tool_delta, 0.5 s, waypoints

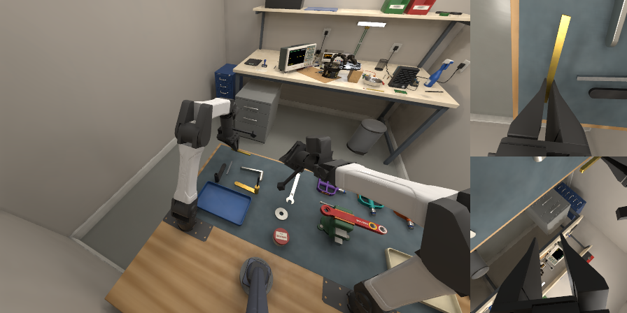R 208 523 455, -19 55 82, -80 -57 19, 31. L 8 593 603, 5 100 -2, -45 1 -89, 7. Camera 643, 0 73 68, 100 0 0

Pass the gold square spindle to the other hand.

R537602469460492518500 L531531417519529525493
